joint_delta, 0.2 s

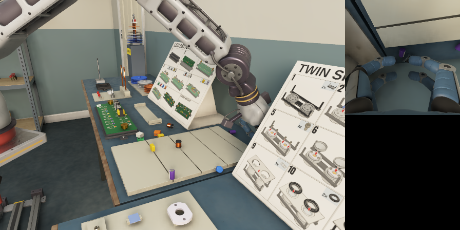R joints 72 53 78 26 23 -131, 585 -743 35, 31 -40 -86, 79 61 0, 25, tips 19 -21 131, 18 20 130, -18 20 131, -18 -20 131. Torso joints 361. Base. Camera -45 -692 339, 87 32 -37, 35 -94 0

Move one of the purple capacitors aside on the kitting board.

R500505498503498497500t500500500i500500500m500500500r500500500
